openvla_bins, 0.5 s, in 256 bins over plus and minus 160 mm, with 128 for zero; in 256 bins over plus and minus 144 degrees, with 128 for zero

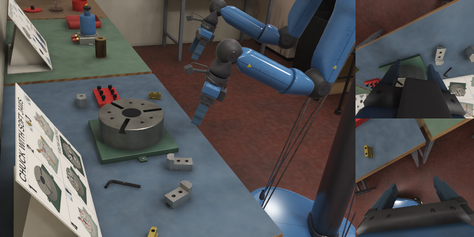R 72 -293 1671, -44 81 40, -7 -47 88, 94. L 66 -10 1168, -36 81 46, -20 42 -89, 70. Base. Camera 685, 6 -87 -49

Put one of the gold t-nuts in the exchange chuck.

128 128 128 128 128 128 255 113 113 164 111 160 151 108 128 128 128
